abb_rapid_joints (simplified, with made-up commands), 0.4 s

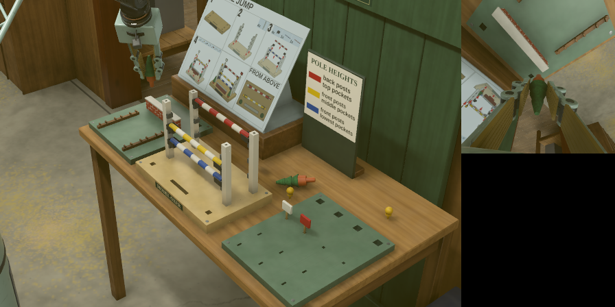R joints -34 54 88 14 16 -23, 846 571 946, 27 26 -93, -69 72 0, 37. Torso joints 238. Camera -106 -1128 1938, 50 66 -56, 80 -60 -1
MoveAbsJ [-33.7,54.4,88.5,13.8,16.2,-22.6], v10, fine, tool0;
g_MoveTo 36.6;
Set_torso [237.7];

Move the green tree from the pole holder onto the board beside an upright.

MoveAbsJ [-35.2,50.6,95.7,-7.7,13.9,13.4], v300, fine, tool0;
g_MoveTo 0.2;
